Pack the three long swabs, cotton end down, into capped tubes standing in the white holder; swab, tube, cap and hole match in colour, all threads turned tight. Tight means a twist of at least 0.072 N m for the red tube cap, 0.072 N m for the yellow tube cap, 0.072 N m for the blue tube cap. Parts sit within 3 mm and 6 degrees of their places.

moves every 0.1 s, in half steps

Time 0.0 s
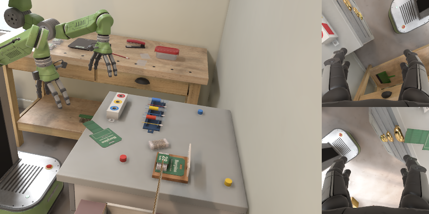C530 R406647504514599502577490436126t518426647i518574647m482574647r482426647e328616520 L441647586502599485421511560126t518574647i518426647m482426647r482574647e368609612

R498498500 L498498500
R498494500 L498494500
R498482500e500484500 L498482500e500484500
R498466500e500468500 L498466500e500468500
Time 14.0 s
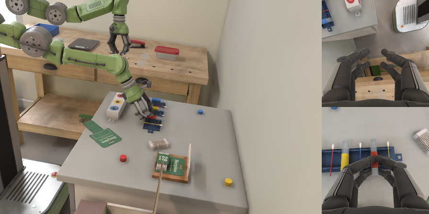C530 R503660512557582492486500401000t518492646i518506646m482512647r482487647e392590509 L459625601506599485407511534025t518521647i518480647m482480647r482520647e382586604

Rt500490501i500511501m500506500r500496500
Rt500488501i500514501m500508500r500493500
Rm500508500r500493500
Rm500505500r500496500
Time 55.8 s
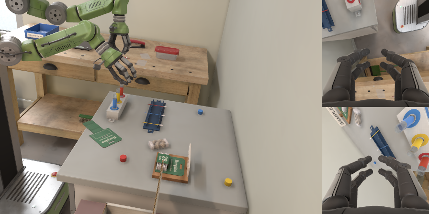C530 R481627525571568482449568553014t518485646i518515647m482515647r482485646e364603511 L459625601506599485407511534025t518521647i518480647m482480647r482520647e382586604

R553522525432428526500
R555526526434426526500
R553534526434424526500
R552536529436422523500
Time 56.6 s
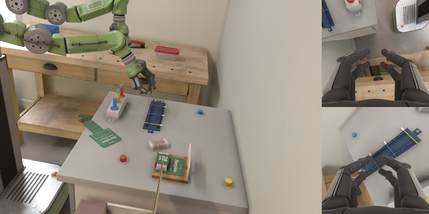C530 R502642537562578489442536427014t518485646i518515647m482515647r482485646e389591519 L459625601506599485407511534025t518521647i518480647m482480647r482520647e382586604

R522546522450424516500
R514540517458436514500
R505528511471454509500
R501514506482472504500
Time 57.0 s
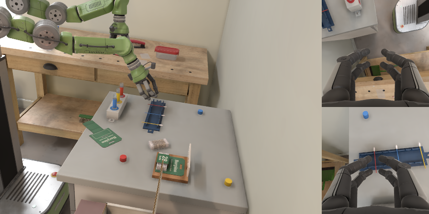C530 R506651541558581492484502401014t518485646i518515647m482515647r482485646e397587522 L459625601506599485407511534025t518521647i518480647m482480647r482520647e382586604

R498508500492486502500
hold
hold
R498500499500500500500
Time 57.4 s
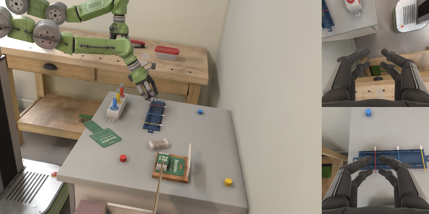C530 R506652542557582493487500401014t518485646i518515647m482515647r482485646e397586522 L459625601506599485407511534025t518521647i518480647m482480647r482520647e382586604

hold
R496498499
hold
hold
R498500499
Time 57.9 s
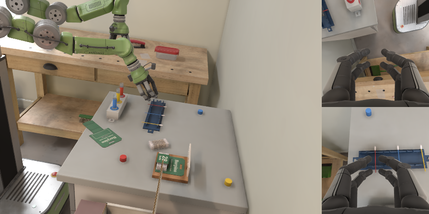C530 R506652542557582493488500401014t518485646i518515647m482515647r482485646e397587522 L459625601506599485407511534025t518521647i518480647m482480647r482520647e382586604

R498504499
R498512499
R498518499
R498524499
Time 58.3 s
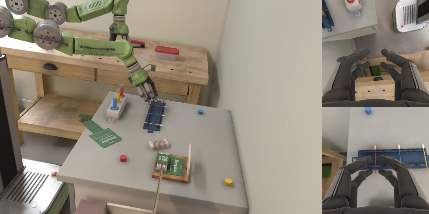C530 R506655542557582493488500401014t518485646i518515647m482515647r482485646e398587522 L459625601506599485407511534025t518521647i518480647m482480647r482520647e382586604

R498524499
R498522499
R497518497
R498510499
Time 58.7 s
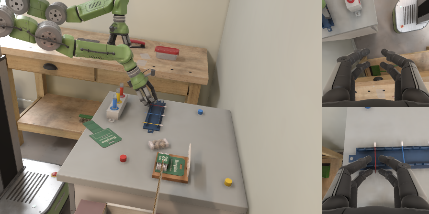C530 R506660542557582493487500401014t518485646i518515647m482515647r482485646e399588523 L459625601506599485407511534025t518521647i518480647m482480647r482520647e382586604

R496506499
R498500499500498500500
hold
R498498499
